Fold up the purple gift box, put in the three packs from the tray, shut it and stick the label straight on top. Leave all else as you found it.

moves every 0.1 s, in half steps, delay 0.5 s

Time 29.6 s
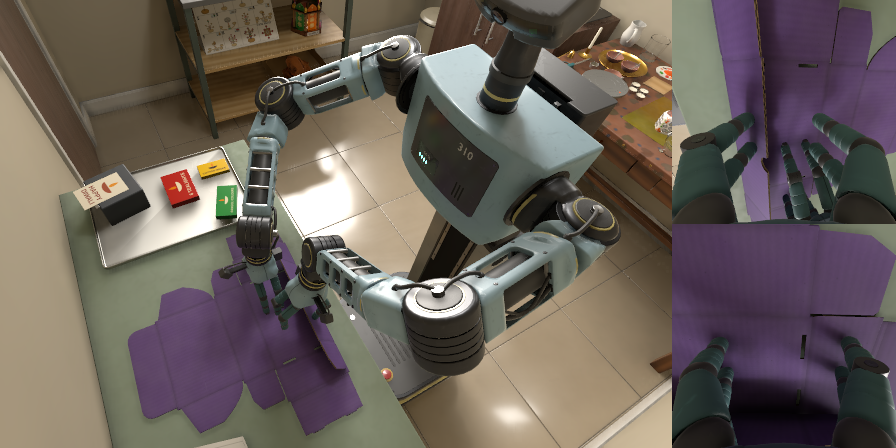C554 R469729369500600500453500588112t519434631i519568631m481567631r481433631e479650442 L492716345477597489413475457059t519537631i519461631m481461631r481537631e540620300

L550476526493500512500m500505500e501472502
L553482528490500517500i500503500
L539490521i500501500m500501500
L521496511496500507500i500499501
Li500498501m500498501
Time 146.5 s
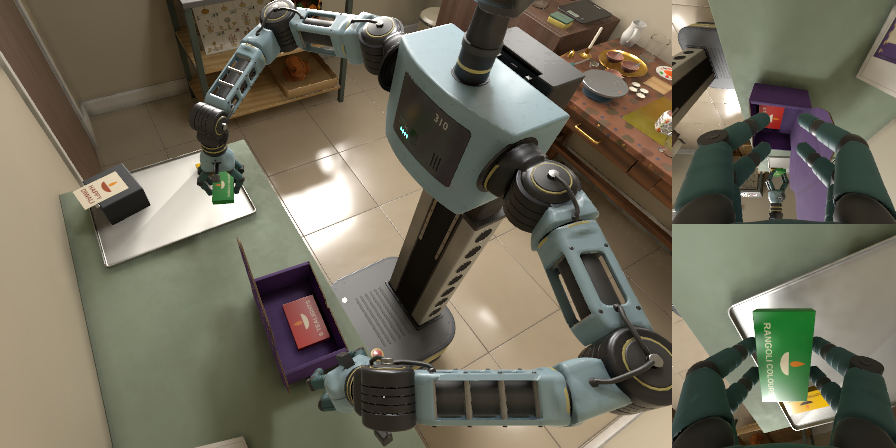C554 R438711435499600500401499486051t519467631i519534631m481534631r481467631e477633497 L511682301478591536415500448028t519522631i519478631m481478631r481522631e599626288

R502498501
hold
hold
hold
hold
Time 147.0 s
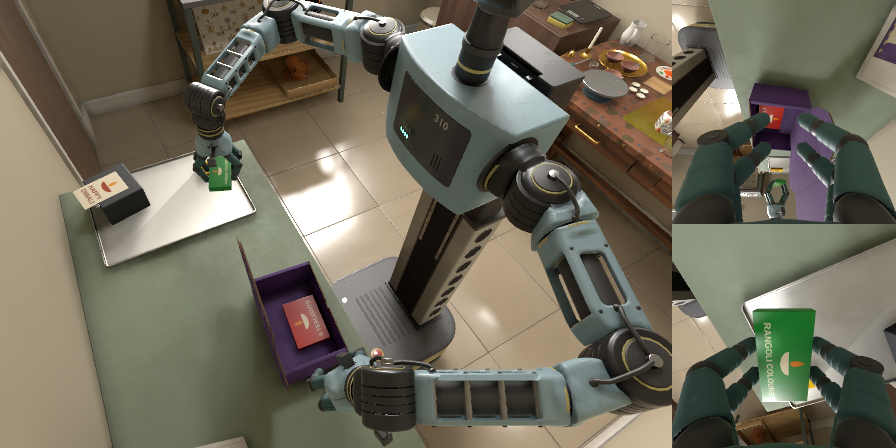C554 R438701435500600500401500486051t519467631i519534631m481534631r481467631e478630499 L511682301478591536415500448028t519522631i519478631m481478631r481522631e599626288

R543498466500496500500
R581496429500492500500
R612494400500488500500
R619494392499486498500
R619494392499486498500
R617496393499486498500
R611496388498486501500e467516397
R604498382498486499500e471514380
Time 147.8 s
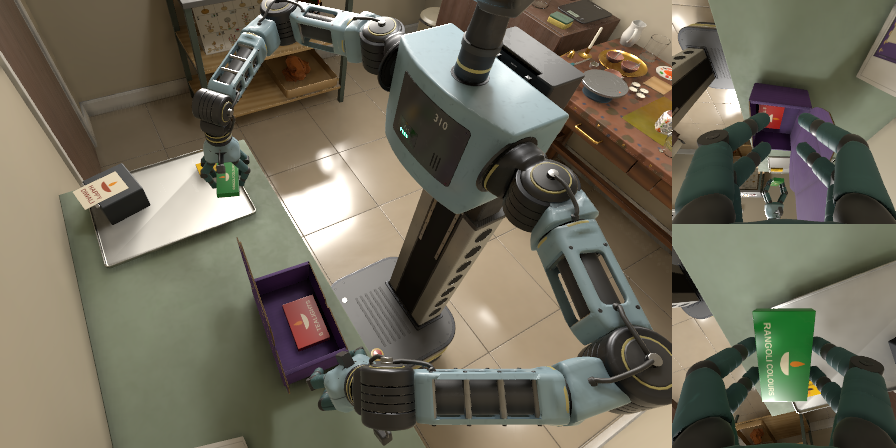C554 R446700428500600500401500483051t519467631i519534631m481534631r481467631e477630497 L511682301478591536415500448028t519522631i519478631m481478631r481522631e599626288

R584498371498486499500
R566500359499488498500
R555502353500488500500
R552502350498488501500
R550502351496490501500
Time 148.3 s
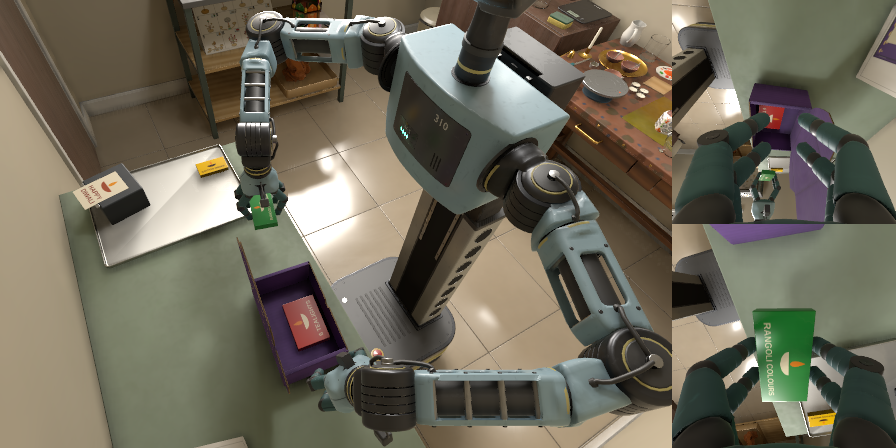C554 R470700404500600500404500473051t519467631i519534631m481534631r481467631e470634482 L511682301478591536415500448028t519522631i519478631m481478631r481522631e599626288

R550504351496492501500
R547516355
R544534367
R530576408
R516610450
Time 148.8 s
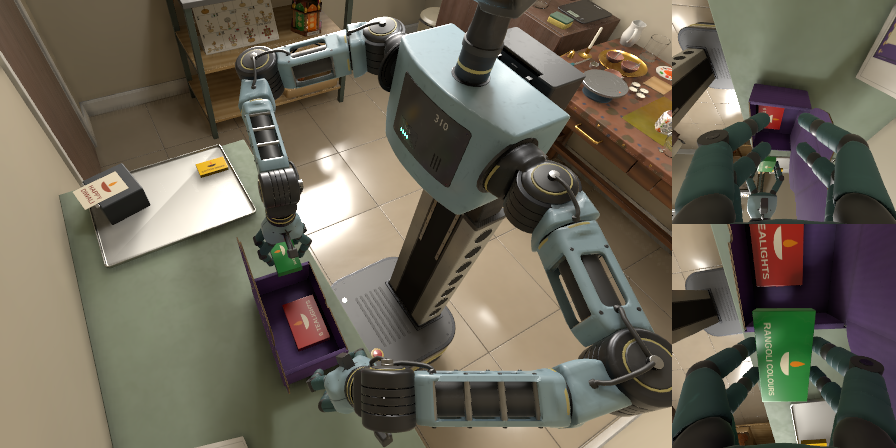C554 R484700372500600501407501464051t519467631i519534631m481534631r481467631e468637450 L511682301478591536415500448028t519522631i519478631m481478631r481522631e599626288

R503612487
R498586501
R497548505
hold
hold
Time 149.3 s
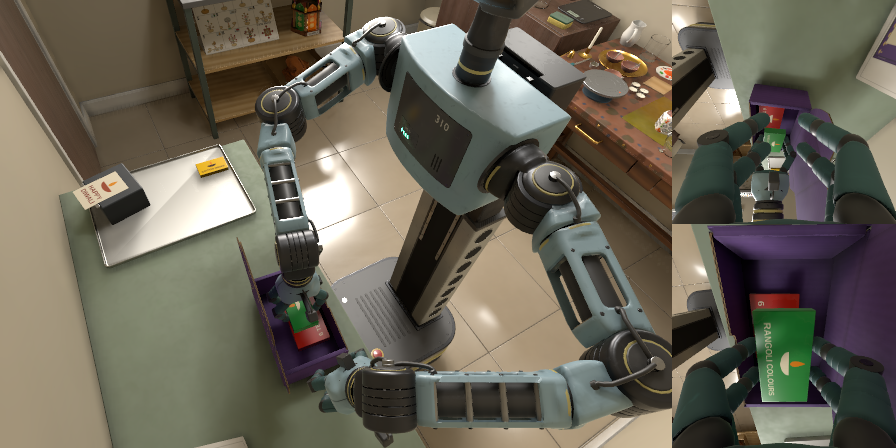C554 R493709345500600501408501462051t519467631i519534631m481534631r481467631e481640421 L511682301478591536415500448028t519522631i519478631m481478631r481522631e599626288

hold
hold
hold
hold
hold
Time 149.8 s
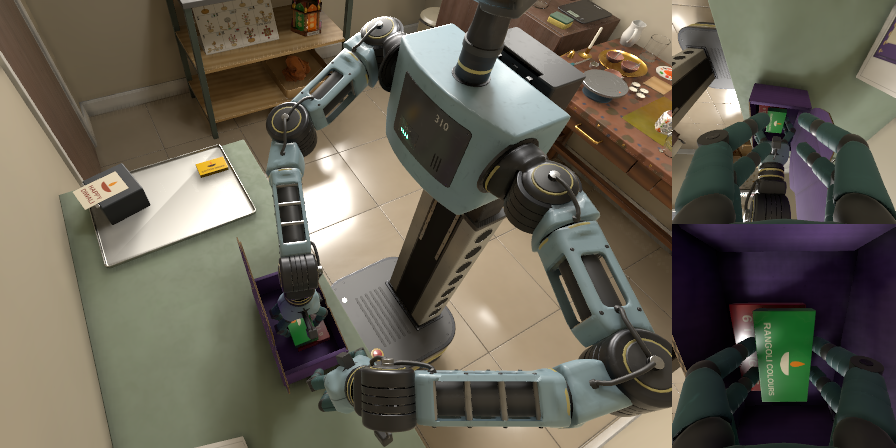C554 R493723344500600500408500462051t519467631i519534631m481534631r481467631e487647417 L511682301478591536415500448028t519522631i519478631m481478631r481522631e599626288

R499498504
hold
hold
R499498502
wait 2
Rt500504499i500494499m500494499r500506499
Rt500501500i500501500m500501500r500501500
Rt500498500i500502500m500502500r500498500
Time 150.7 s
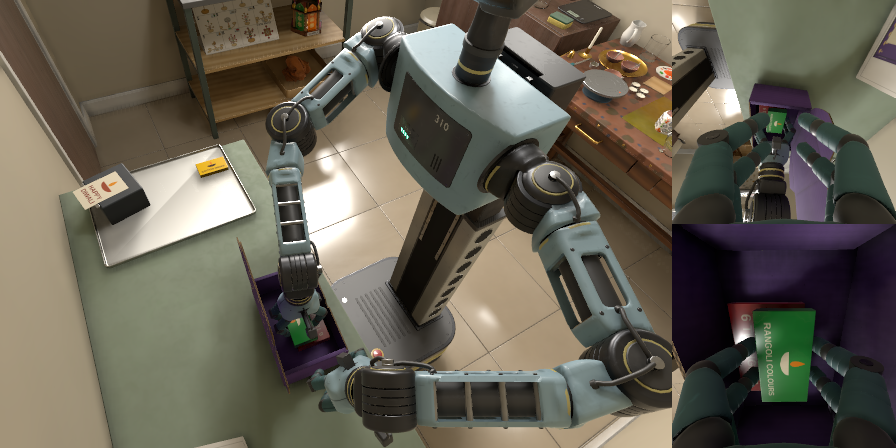C554 R492723344500600500408500462051t519467631i519534631m481534631r481467631e487648418 L511682301478591536415500448028t519522631i519478631m481478631r481522631e599626288

Rt500496500i500504500m500504500r500496500
Rt500495500i500504500m500504500r500495500
Ri500503500m500503500
R501500504
hold
R501472504
R501420502
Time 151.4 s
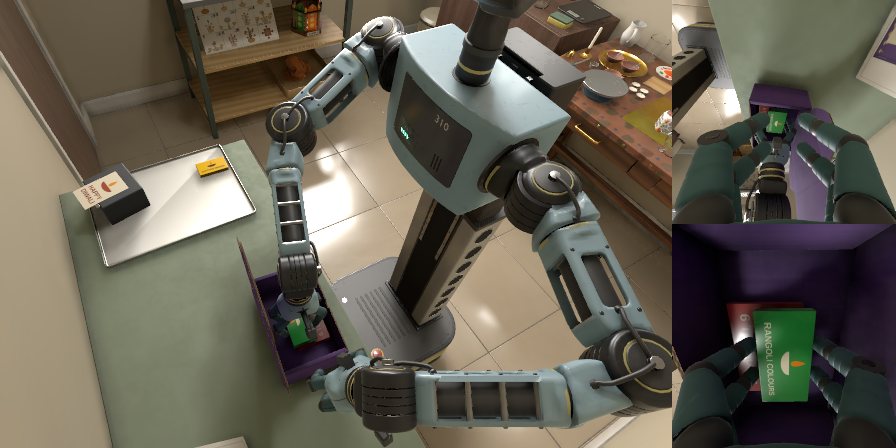C554 R492723344500600500408500462056t519465631i519537631m481537631r481465631e487648418 L511682301478591536415500448028t519522631i519478631m481478631r481522631e599626288

R496382518
R487376547
R475404587
R463442621
R454474642501504498500
R453490653503512497500e453500643
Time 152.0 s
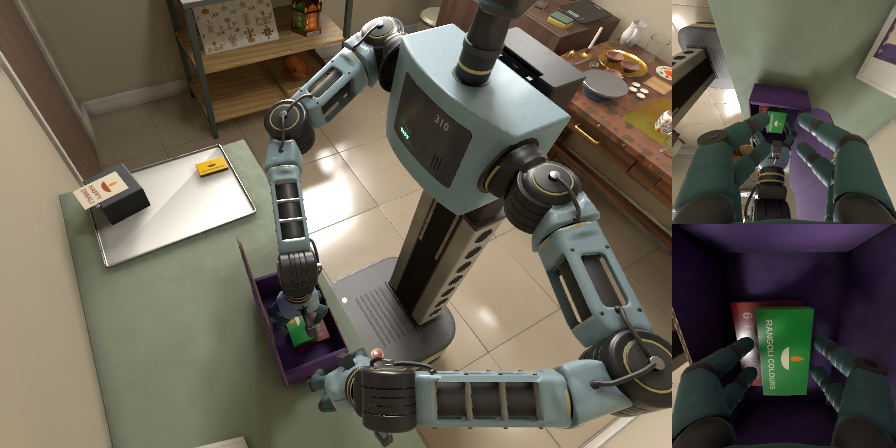C554 R492719344500600500408499462062t519461631i519539631m481539631r481461631e485646418 L511682301478591536415500448028t519522631i519478631m481478631r481522631e599626288

R454494655503526497500
R454496657504544499500
R449496654502556499500
R444496651502562499500
R433496646502564499500
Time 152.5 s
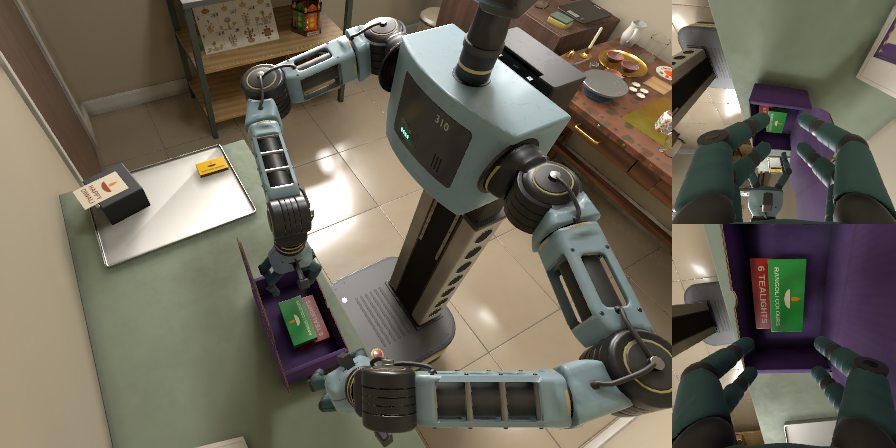C554 R486701361499600498408499462062t519461631i519539631m481539631r481461631e471637437 L511682301478591536415500448028t519522631i519478631m481478631r481522631e599626288

R420498639502564499500
R409498633502564499500
R403498629502564499500
R401498627502564499500
R403498627502562499500
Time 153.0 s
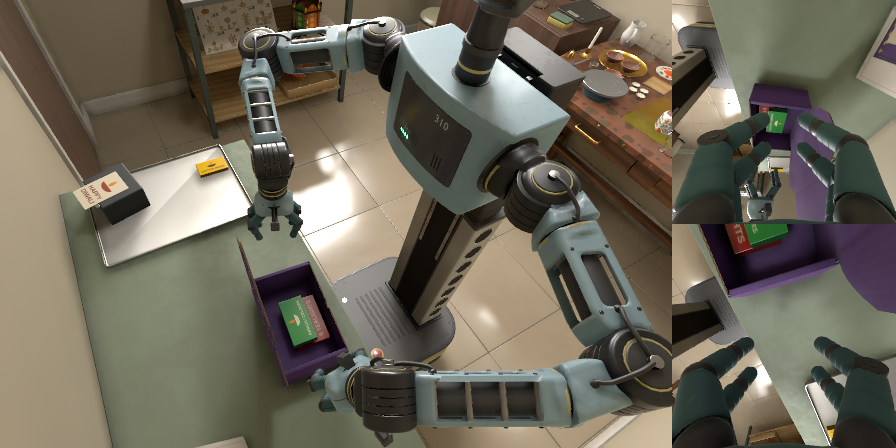C554 R477700391500600499401499487062t519461631i519539631m481539631r481461631e468636470 L511682301478591536415500448028t519522631i519478631m481478631r481522631e599626288

R403498627502562499500
R403498627502562501500
R402498625502562501500
R402498625502562501500
R405506620501560502500
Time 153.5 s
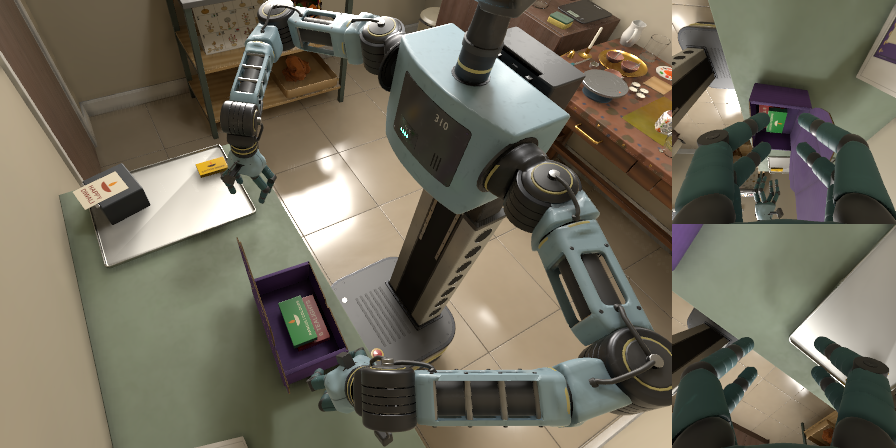C554 R457699422500600499408500538062t519461631i519539631m481539631r481461631e477632496 L511682301478591536415500448028t519522631i519478631m481478631r481522631e599626288

R410520614501552502500
R432524588501538502500
R460518554
R487508520502508501500
hold
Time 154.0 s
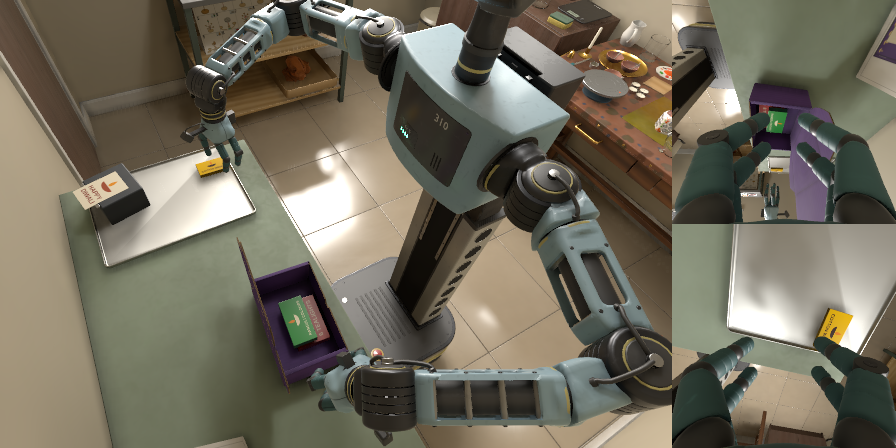C554 R438699447500600500431501573062t519461631i519539631m481539631r481461631e485629507 L511682301478591536415500448028t519522631i519478631m481478631r481522631e599626288

hold
hold
hold
hold
R503500497
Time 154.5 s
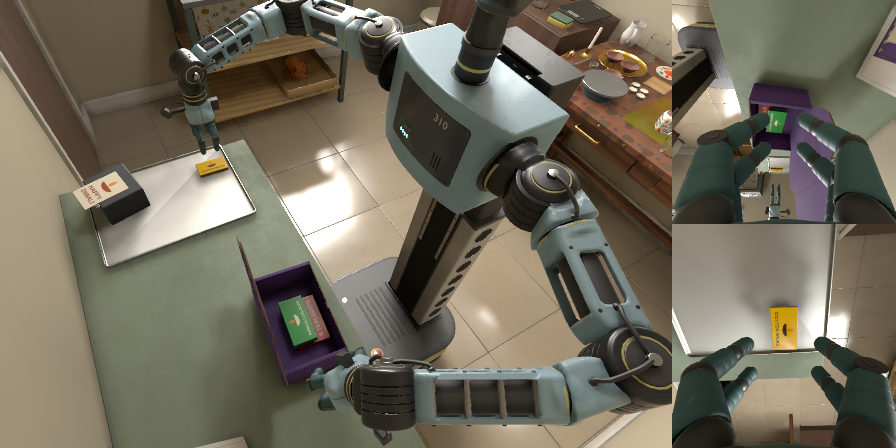C554 R423702467500600499457501590062t519461631i519539631m481539631r481461631e485629508 L511682301478591536415500448028t519522631i519478631m481478631r481522631e599626288

hold
hold
hold
hold
R502522501500498500500
R502550501500496500500e488506487
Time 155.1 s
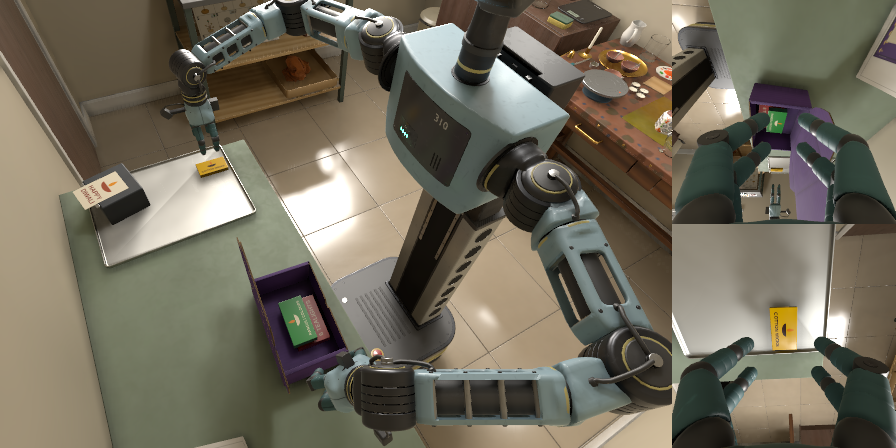C554 R423702466500600500457500590062t519461631i519539631m481539631r481461631e485629508 L511682301478591536415500448028t519522631i519478631m481478631r481522631e599626288

R502588501
R501610502
R502610501
R502592501
R504556501
R504526501
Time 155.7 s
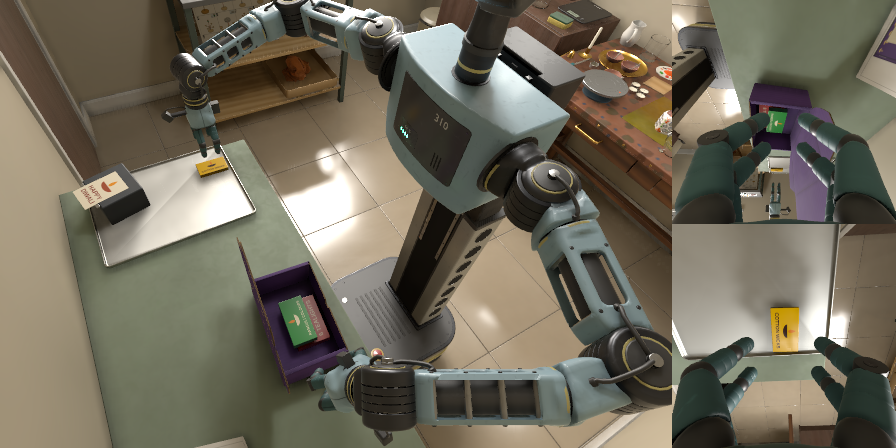C554 R423706466500600500456500590062t519461631i519539631m481539631r481461631e485630507 L511682301478591536415500448028t519522631i519478631m481478631r481522631e599626288

hold
Rt500506500i500494500m500494500r500506500
Rt500512500i500488500m500488500r500512500
Rt500512500i500488500m500488500r500512500
Rt500501500i500498500m500498500r500502500
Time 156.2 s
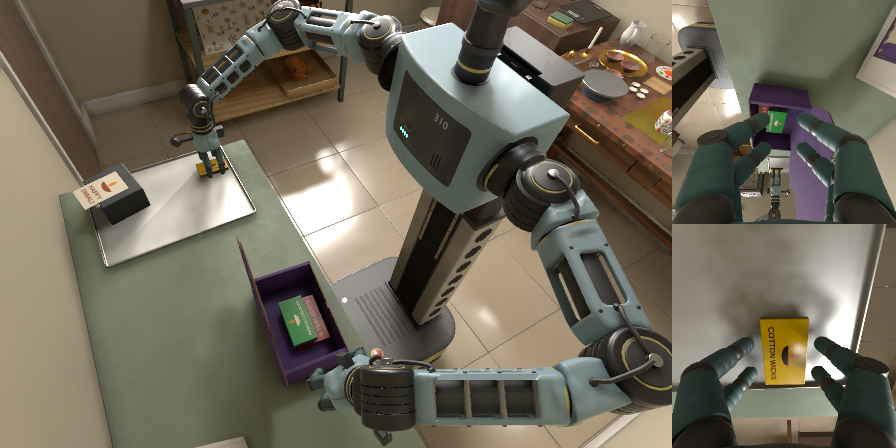C554 R423727466501600500455500589062t519461631i519539631m481539631r481461631e481636501 L511682301478591536415500448028t519522631i519478631m481478631r481522631e599626288

Rt500503500i500494499m500494499r500505499
Rt500506499i500488498m500489498r500511498
R500496500t500509498i500486497m500487497r500513497
R500480500
R502456499i500488497
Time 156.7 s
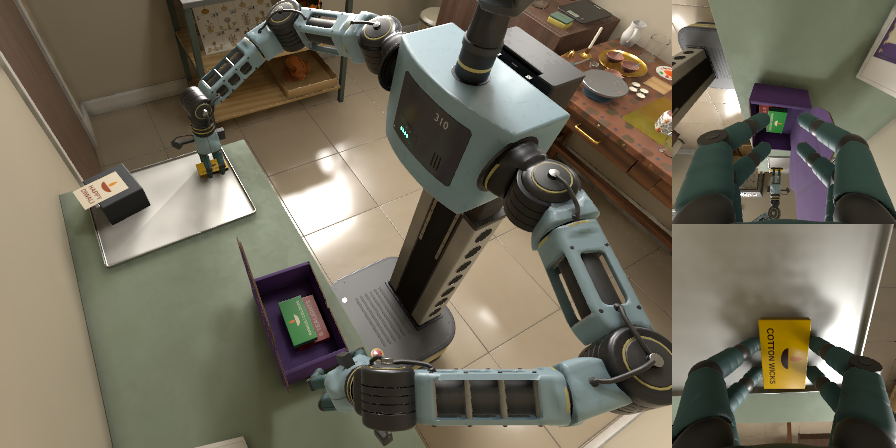C554 R423728466500600500455500589047t519470631i519532631m481532631r481469631e481636501 L511682301478591536415500448028t519522631i519478631m481478631r481522631e599626288

R502422499
R502396499t500507499
R502380501
R502382501
R502416501
R502456499
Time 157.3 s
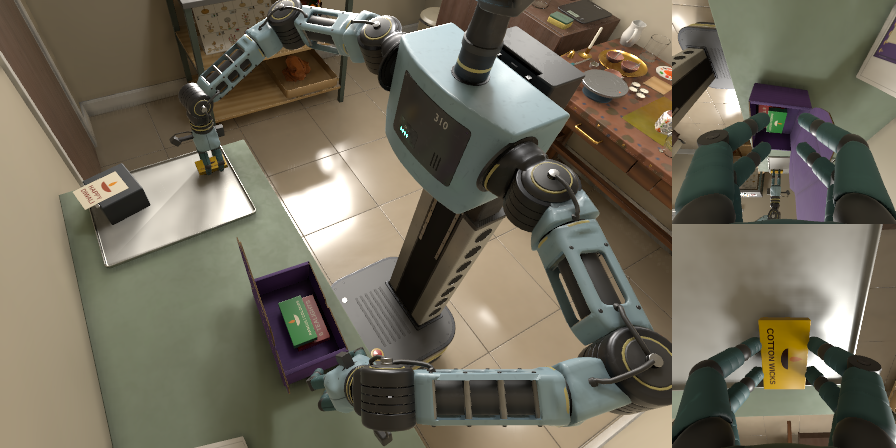C554 R423723466500600500455500589045t519470631i519531631m481531631r481470631e482635502 L511682301478591536415500448028t519522631i519478631m481478631r481522631e599626288

hold
hold
hold
R535498460500524500500
R569498418500546500500
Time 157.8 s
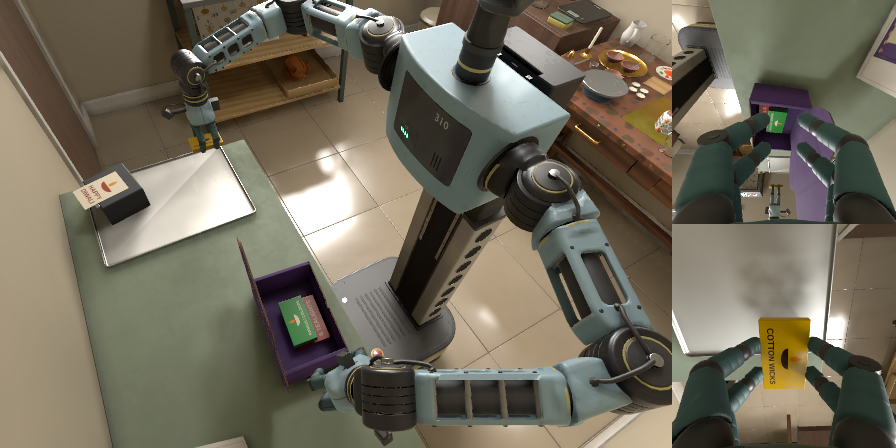C554 R423701466499600500455500589045t519470631i519531631m481531631r481470631e485629508 L511682301478591536415500448028t519522631i519478631m481478631r481522631e599626288

R596496384500564500500
R603496374498570501500
R603496374498572501500e476510471
R603496374498572501500e466508457
R604496376499572498500
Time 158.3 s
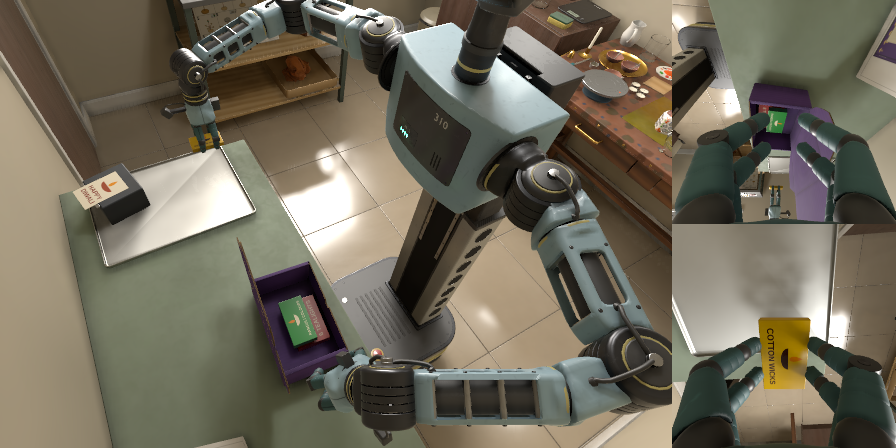C554 R425701463500600500461500592045t519470631i519531631m481531631r481470631e485628508 L511682301478591536415500448028t519522631i519478631m481478631r481522631e599626288

R603496374499572498500
R604496376499572498500
R603496374498570499500
R601498374498570501500
R597498371498572501500
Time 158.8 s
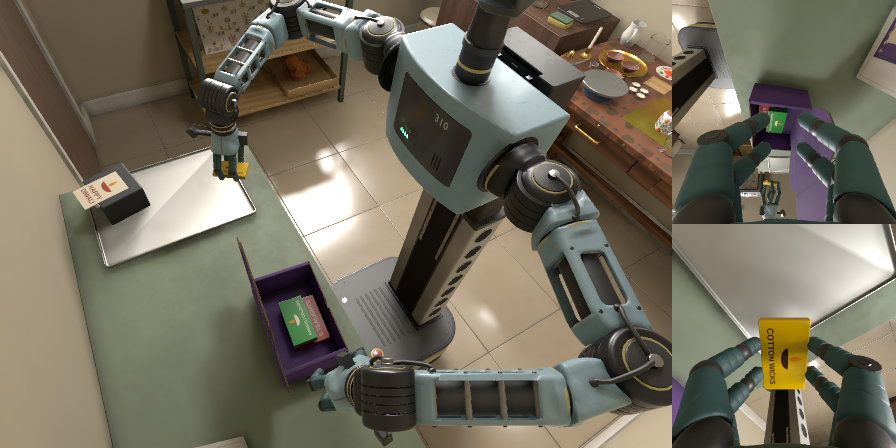C554 R447700436499600500512500599045t519470631i519531631m481531631r481470631e482630504 L511682301478591536415500448028t519522631i519478631m481478631r481522631e599626288

R585500366498572499500
R571500360498570499500e482528354
R559502352498564499500e495522346
R554502350500556500500
R551504348498536501500
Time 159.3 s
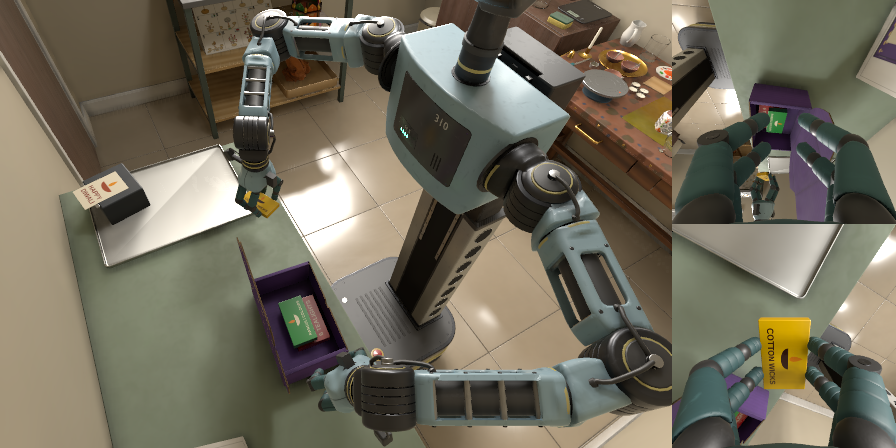C554 R468700408499600501560500580045t519470631i519531631m481531631r481470631e472635486 L511682301478591536415500448028t519522631i519478631m481478631r481522631e599626288

R552504350498518501500
R550506351
R547516357
R535556390
R523594430
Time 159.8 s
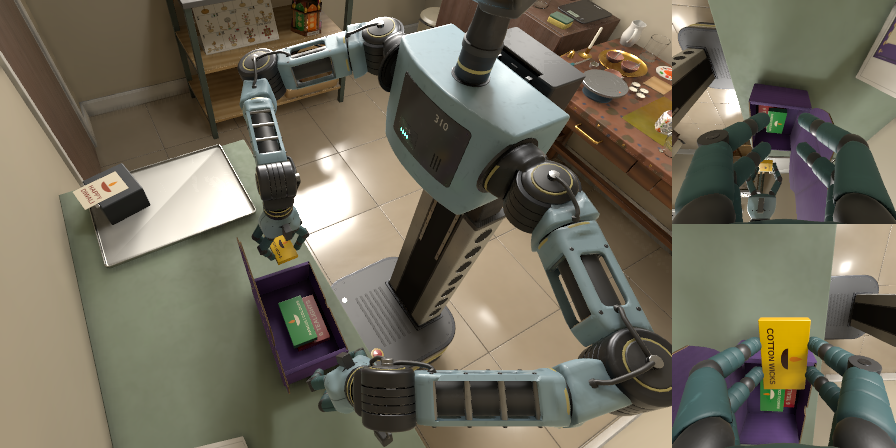C554 R482700376500600501590499543045t519470631i519531631m481531631r481470631e469641455 L511682301478591536415500448028t519522631i519478631m481478631r481522631e599626288

R508602469
R500582492
R496548501
hold
hold
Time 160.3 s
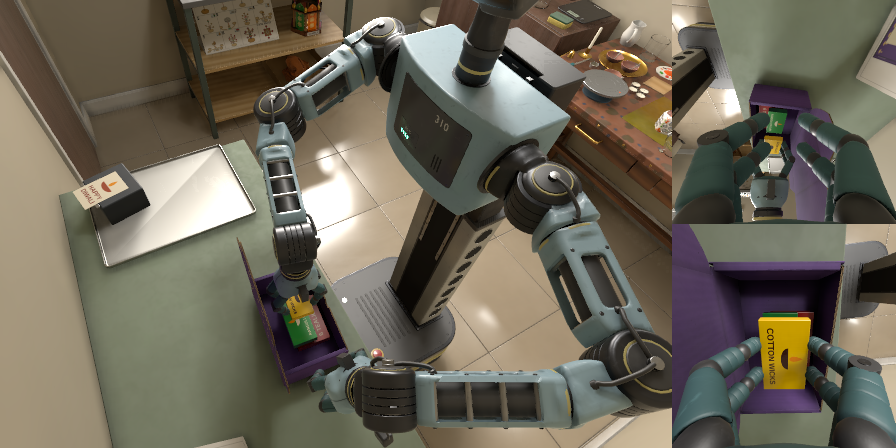C554 R492706346501600502592499539045t519470631i519531631m481531631r481470631e480643423 L511682301478591536415500448028t519522631i519478631m481478631r481522631e599626288

hold
hold
hold
hold
R497500505
